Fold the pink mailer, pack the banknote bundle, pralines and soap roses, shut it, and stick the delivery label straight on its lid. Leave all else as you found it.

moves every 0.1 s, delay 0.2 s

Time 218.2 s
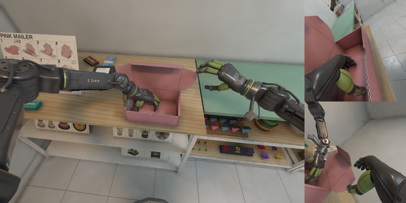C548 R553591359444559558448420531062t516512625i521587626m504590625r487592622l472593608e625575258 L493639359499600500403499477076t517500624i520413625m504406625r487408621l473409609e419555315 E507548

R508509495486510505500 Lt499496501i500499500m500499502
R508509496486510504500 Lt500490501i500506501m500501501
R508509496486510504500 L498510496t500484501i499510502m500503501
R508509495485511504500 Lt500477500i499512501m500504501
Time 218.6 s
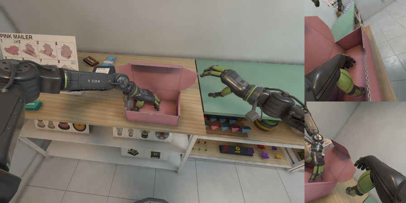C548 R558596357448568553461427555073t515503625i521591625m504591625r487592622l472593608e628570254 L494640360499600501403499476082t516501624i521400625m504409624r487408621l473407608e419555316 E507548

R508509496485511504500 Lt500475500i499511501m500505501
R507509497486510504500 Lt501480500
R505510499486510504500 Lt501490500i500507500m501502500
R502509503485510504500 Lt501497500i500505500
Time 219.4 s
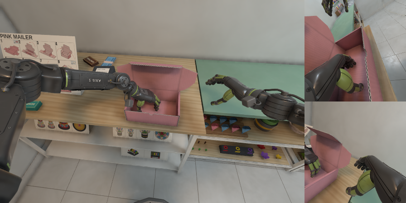C548 R563605355452580535493456590073t515503625i521591625m504591625r487592622l472593608e629554257 L494639360498600500403498477065t515490625i520409625m504412625r487408621l473407608e419555316 E507548

R488507521485509504500 L496511496t500504500m500497501
R482505519488508503500 Lt500505500
R477504515491507502500e478486528 Li501500500
R472502509495504501500e482495522
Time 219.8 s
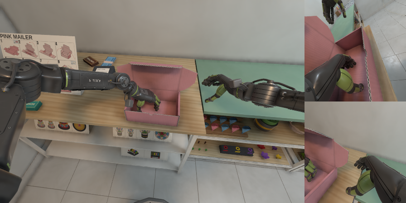C548 R560609362450584523508478597073t515503625i521591625m504591625r487592622l472593608e622545270 L494639360498600500403498477065t515491625i521410625m504412625r487408621l473407608e419555316 E507548

R470499503 Lt500505500i500499500
R475500489500500500500
R482500478 Lt500506500
R485502472504500499500
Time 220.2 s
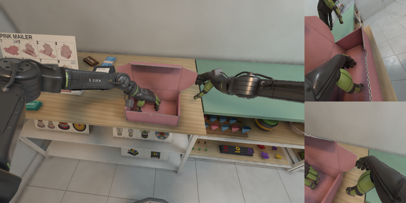C548 R550610367450584519515486598073t515503625i521591625m504591625r487592622l472593608e615543280 L494639360498600500403498477065t515491625i521410625m504412625r487408621l473407608e419554316 E507548

R480503472507499497500 Lm500496501
R474503476510500493500
R468503483512501489500i501496500e488518514
R464502492511502489500e477513525
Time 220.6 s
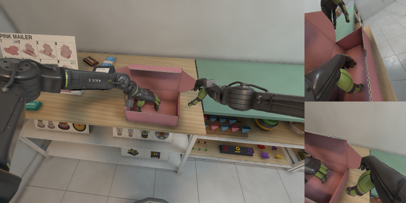C548 R543611357452584524515481597074t515503625i520594625m504591625r487592622l472593608e618550276 L494639360498600500403498477065t515492625i521410625m504413625r487408621l473407608e419555316 E507548

R463501500509504489500i502496500e470509531
R465501508507507491500i502496501e463510533
R469501513505509494500e460509531
R477500516503509496500i502499501
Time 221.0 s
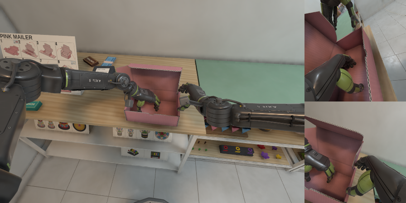C548 R530613354467586539516464592073t515503625i520591625m504591625r487592622l472593608e610557285 L494639360498600500403498477065t515491625i521410625m504412625r487408621l473407608e419555316 E507548

R484500517502507498500
R489500518501506499500i502502500
R492500517500505500500
R495499511i500503499
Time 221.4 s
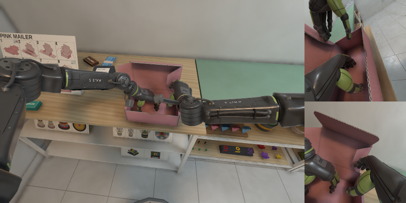C548 R521613360478585547525458587071t515503625i521587626m504591625r487592622l472593608e596560296 L494639360498600500403498477065t515491625i521410625m504412625r487408621l473407608e420554316 E507548

Ri500504499
hold
Ri500504500
Ri499504500
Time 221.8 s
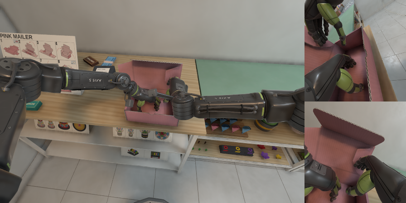C548 R519613365480585548529458586072t515503625i522589625m504591625r487592622l472593608e591561298 L494639360498600500403498477065t515491625i521410625m504412625r487408621l473407608e420554316 E507548

hold
hold
Ri500503499
hold
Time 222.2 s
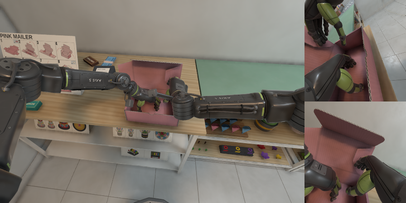C548 R519613365480585548528458586073t515503625i521590625m504591625r487592622l472593608e591561298 L494639360498600500403498477065t515491625i521409625m504412625r487408621l473407608e420554316 E507548

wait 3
Ri499503500
R501499498
R505499490499496500500
R510499480498492500500e523492488
R514498473497490500500i500501501
R513496469495489500500
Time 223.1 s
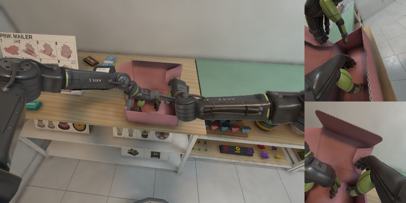C548 R521613362478586546525459588074t515503625i520592625m504591625r487592622l472593608e594560297 L495639360498600500403498477065t515491625i521409625m504412625r487408621l473407608e420554316 E507548

R510492464493488500500i501499501
R508488460491486499500i501498500e528478478
R506489463491487499500e523476480 Le500508500
R504491470493490499500i500498499
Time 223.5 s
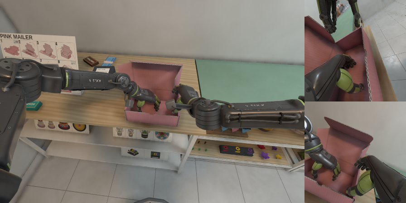C548 R525611347471589535509466594074t515503625i521593626m504591625r487592622l472593608e606556289 L494640360498600500403498477065t515491625i521410625m504412625r487408621l473407608e419555316 E507548

R502494483496494499500
hold
hold
hold
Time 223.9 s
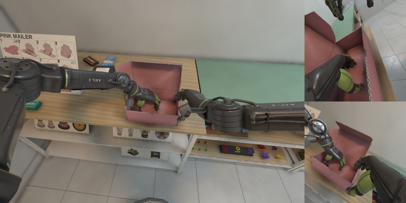C548 R527607337469592524497474597073t515503625i521590625m504591625r487592622l472593608e614548282 L494639360498600500403498477065t515491625i521409625m504412625r487408621l473407608e419554316 E507548

L496501496t500498500i500501501m500503501r500506500l500505501
L495489495499499499500t500488499i500507500m500505500
L494473493500495495500t501472496i500514500m500511499
R498499499500500499500i500498500r500497500l500498501 L493459493501491491500t503461490i500521498m500512498
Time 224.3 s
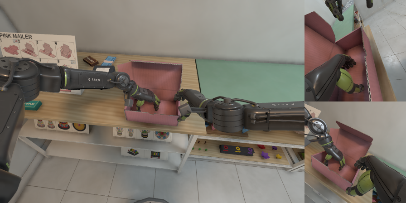C548 R527607336469592523497474597073t515503625i521590625m504591625r487592622l472593608e614548281 L493638359498600499403497477067t515492625i521409626m504412625r487411621l473411609e419554315 E507548

R492501504498496495500t500507500i500495500m500498500 L491454492501488488500t500512501i500498500m500497501l499496499
R485503511497491491500t500502500i500499500r500498500 L489456492501487487500t499523503i500493500m500495501r500502500l499498499
R480505515496488489500t500509500i500496501m500497500 L481466495501488487500t498534504i500483500m500487501r500495500l499493498
R479505517496488489500t500498500i500502500m500499500e470479522 L472476499501488486500i500491500l499493498
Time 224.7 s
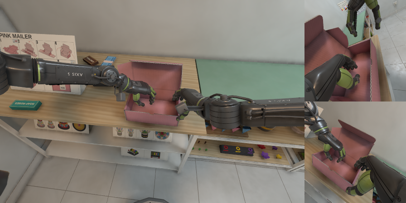C548 R525608338472594520492477597068t515506625i521587625m504590625r487589622l472591609e612546283 L491622356512599502408512462036t516472623i521422625m504419625r487414621l473414610e408545310 E507548

R479505517496488489500i500501500 L464484501501488485500
R479505516496488488500 L459489501501489485500
R480509515496488489500 L457492502501489486500
R482514515496488490500 L457492503501488486500
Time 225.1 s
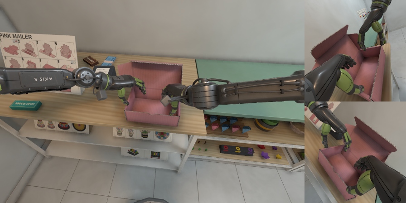C548 R517611345486599510471486595068t515506625i521588625m504588625r487589622l472591609e600538292 L479612356532594507421531447072t515496624i521409625m504409625r487409621l472408608e392545298 E507548

R487526514496489492500 L457492506501488487500
R492537512497490495500e474516514 L456492510499487488500
R496541510497491497500e480521511 L457493515497486489500
R498537508497493499500e487526508 L459493520495486490500
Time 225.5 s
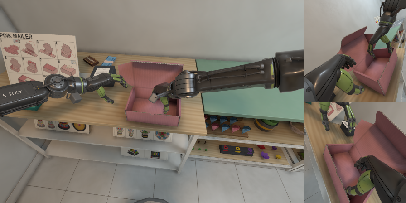C548 R511620352499600502453498589069t515505625i521588625m504588625r487589622l472591609e586536299 L461609359549586516440546435072t515497624i521409625m504409625r487409621l472408608e379557281 E507548

R499528504498495500500e494528505 L466495523492486493500
R500519502e498522502 L477497524489486495500
R502514500 L492500522487488497500
R502512499501500500500 L503503521486489498500
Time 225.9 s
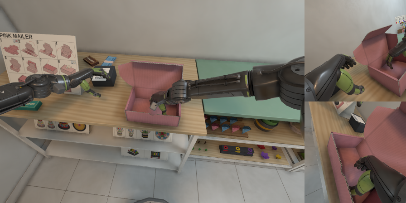C548 R509635355501600498445503583069t515505625i521588625m504588625r487589622l472591609e580546303 L445607368556581519462545420072t515497624i521409625m504409625r487409621l472408608e376560275 E507548

R501512499 L512505519485490499500
R501512498e498514501 L517505517485490500500
R502512497m500503501e498512500 L522505514486491500500e525470532
Rt500501500i500503500m500504501e497509501 L526505511489493500500e528466530
